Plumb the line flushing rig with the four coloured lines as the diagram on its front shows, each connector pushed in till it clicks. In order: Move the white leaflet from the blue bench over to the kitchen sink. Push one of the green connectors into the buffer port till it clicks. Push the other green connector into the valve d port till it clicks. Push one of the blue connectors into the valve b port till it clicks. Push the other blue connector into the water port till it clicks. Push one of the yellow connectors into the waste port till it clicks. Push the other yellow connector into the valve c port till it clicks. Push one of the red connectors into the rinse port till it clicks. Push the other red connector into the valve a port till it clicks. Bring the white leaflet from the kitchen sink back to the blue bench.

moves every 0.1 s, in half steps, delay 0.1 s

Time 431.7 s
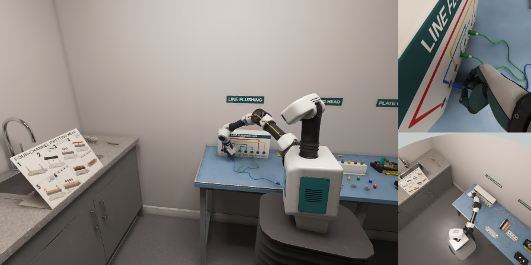C520 R556676612474582552590540481000t516537606i520554608m507545564r490543557l478542552e595585550

R502496501
R501496503503500499500
R501496506507500497500
R502496511507500497500
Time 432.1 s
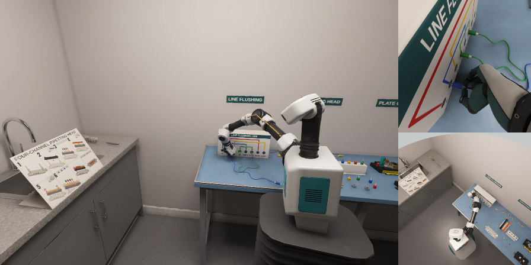C520 R556676612475581553590540481000t516537606i520554608m507545563r490543556l478542551e595585550

R503496517506500499500
R502496518
R502494518
hold
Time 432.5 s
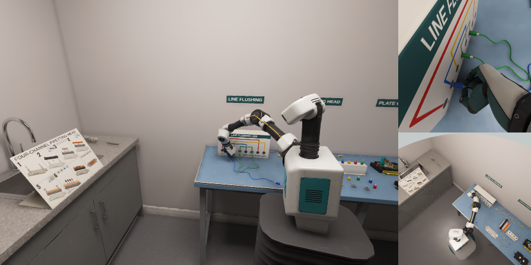C520 R556676614476580555590539482000t516538605i520554607m507545563r490543556l478542551e593585550

R502494516
hold
hold
R501494503
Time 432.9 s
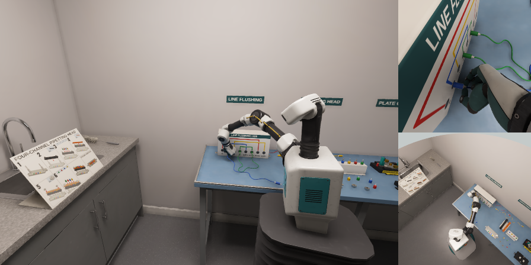C520 R556676615476580555590539482000t516538605i520554607m507545563r490543556l478542551e593586550

R499494497
R498494492
R499492487
hold
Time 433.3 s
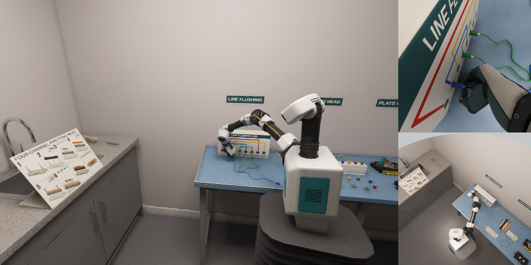C520 R556677614476580555590540482000t518538606i520553608m507545563r490543556l478542551e593585550

R501494491t500503499i500497498
Rt500504499i500496498l501499501
Rt500504498
Rt500504498i500495497
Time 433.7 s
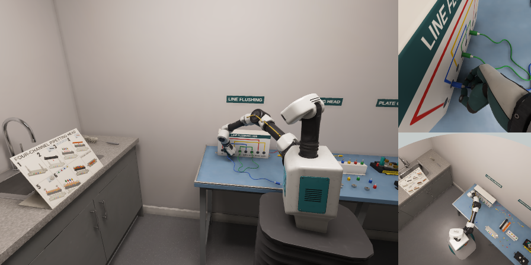C520 R556676614476580555590540483000t518538606i519553608m507545563r490543556l479541551e594585550

Rt500502499i500499498m500499503r500499502l500500501
Rt500497500i500505499m499498506r500499504l500499503
Rt500494501i499508500m499499509r500498505l501498507
Rt500493500i499508500m500500504l501498506
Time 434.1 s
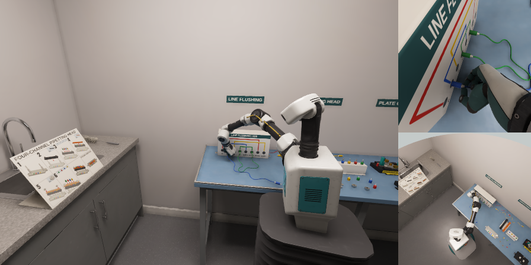C520 R555676613476580555590540483000t518536606i519557607m506543569r490542560l479540555e594585550

Rt500496500m500500502r500500502l500500503
Rm500500502r500500502l500500502
Rm500499503r500500502
Rm500500502r500500502
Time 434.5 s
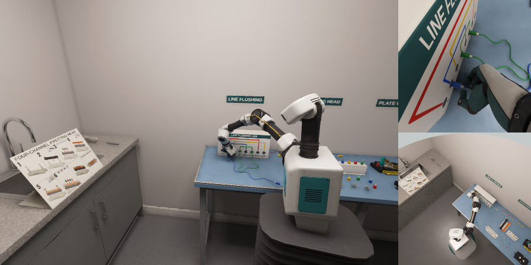C520 R556676613476580555590540483006t518532606i518562608m506543572r490541563l479539558e594585550

Rm500500503r500500502
hold
R503490495r500499501
R504484491m500501501r500499501
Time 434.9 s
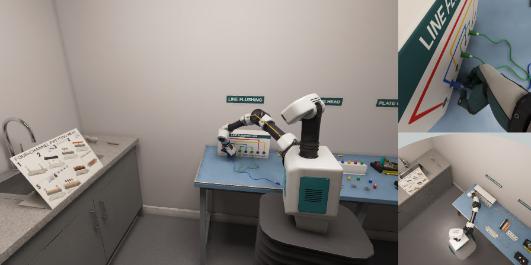C520 R556676613476580555590539483006t518532606i518562608m506543575r490541565l479539559e594584550

R504472481
R503462471
R504460469m500500499
R504468473
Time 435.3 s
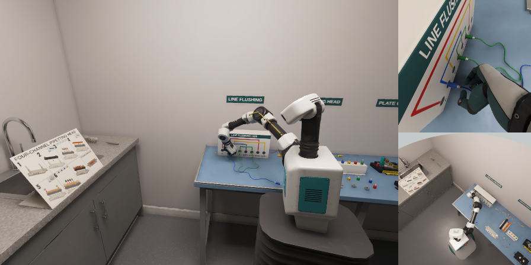C520 R556670608476580555590540483006t518532606i518562608m506544575r490540566l479539559e598580550

R504480483
hold
hold
hold
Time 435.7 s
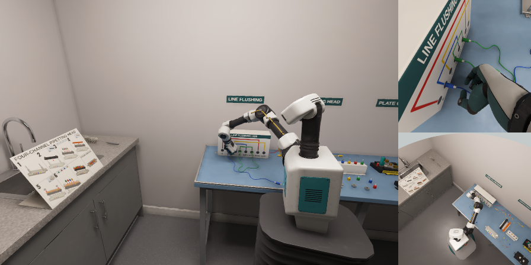C520 R556668607476580555590540483006t518532606i518562608m506544574r490540566l479539559e600579550

R505496493497506501500
R513496487496514502500
R523498480493526503500
R534498472489536502500
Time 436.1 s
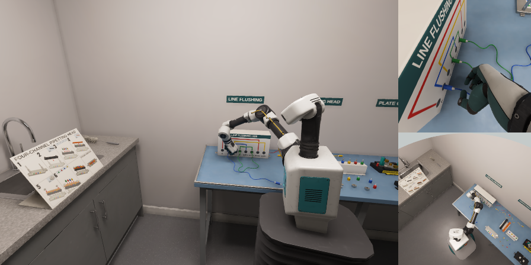C520 R558668605479581555588540476006t518532606i518562608m506544574r490540566l479539559e600579550

R538496465484546502500
R543496459482552502500
R542492453478554500500
R538490451477552499500
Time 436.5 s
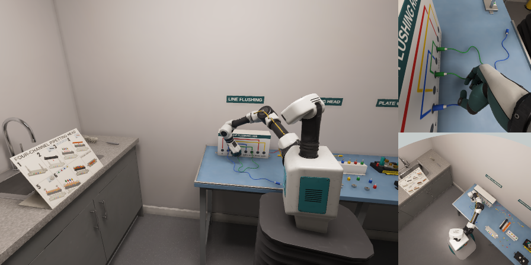C520 R567668597498588548571535439006t518532606i518562608m506544574r490540566l479539559e606582552

R532488454478548497500
R526488458479540498500
R518490466485528497500
R511492476491518499500
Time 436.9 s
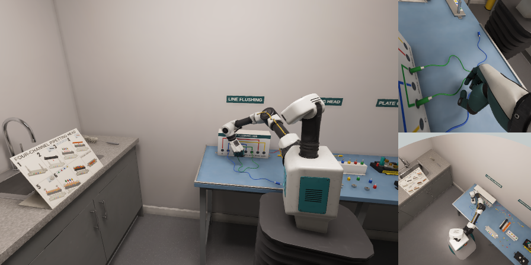C520 R573667589510593535552525418006t518532606i518562608m506544574r490540566l479539559e609584553

hold
hold
hold
hold
B503503495
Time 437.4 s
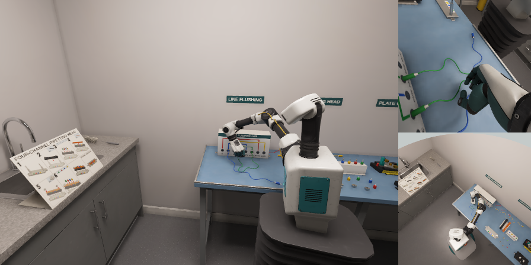C520 R574666587513594532548522415006t518532606i518562608m506544574r490540566l479539559e611585553

B508507487
B515513477
R497494493 B522518468
B528523459
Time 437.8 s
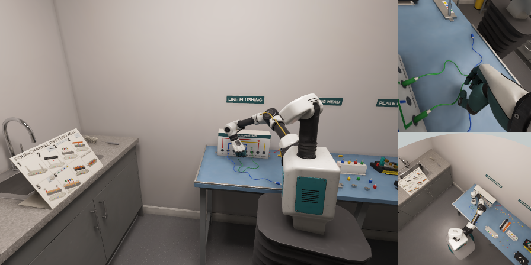C520 R577666586514594531544522413006t518532606i518562608m506544574r490540566l479539559e612585551

B532526452
B538530444
B543534436
B547537431
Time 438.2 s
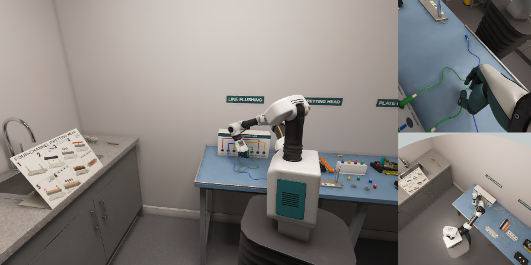C520 R584666582519594528528522407006t518532606i518562608m506544574r490540566l479539559e613585541

B550539426
B553540422
B554541421
B556543418
